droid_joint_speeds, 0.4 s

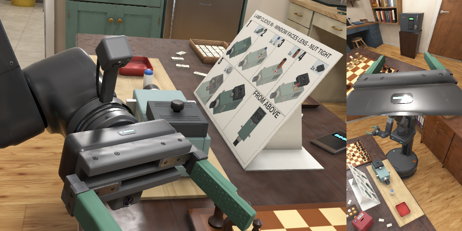R joints 5 39 122 -89 79 -23, 412 -251 229, -4 -98 -18, -100 3 8, 110. Torso joints 422. Base. Camera 219 -409 443, 64 65 -42, 74 -66 12

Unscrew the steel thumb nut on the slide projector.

[0.00, 0.00, 0.00, 0.00, 0.00, 0.00, 0.00, 0.000, 0.061, 0.111, 0.000]
